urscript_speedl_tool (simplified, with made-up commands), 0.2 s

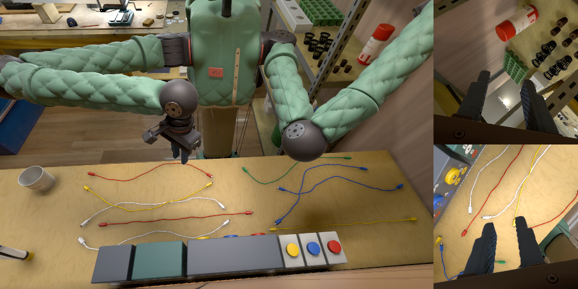R -102 512 309, -11 98 -14, -80 0 60, 24. L 679 257 710, 44 50 75, -77 64 2, 38. Base. Camera 1909, 1 82 57, 100 -2 0

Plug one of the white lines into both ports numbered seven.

right: speedl(in_tool([0.125, 0.085, 0.091, -0.08, 0.08, 0.35]), a=5)
right: rq_move(200)
left: speedl(in_tool([-0.204, 0.076, -0.103, 0.24, -0.69, -0.23]), a=5)
left: rq_move(168)
set_base([0.000, 0.000, 0.00])
